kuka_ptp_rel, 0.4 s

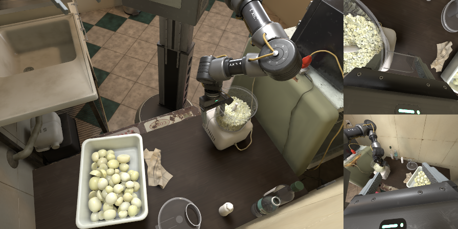R joints 77 55 -37 142 -58 6 -71, 418 -120 663, 31 87 -39, 95 -29 11, 110. L joints 85 43 -131 131 -73 -45 50, 361 377 234, 22 26 -94, 76 -65 0, 80. Torso joints 932. Camera 916 389 1056, -50 -19 -84, -40 92 3

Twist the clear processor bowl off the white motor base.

R: PTP_REL {A1 0.00, A2 -0.05, A3 -0.03, A4 -0.05, A5 -0.02, A6 -0.02, A7 -0.04}
L: PTP_REL {A1 0.39, A2 0.57, A3 0.44, A4 -1.40, A5 0.24, A6 1.74, A7 1.12}
L: GRIP(69.9)
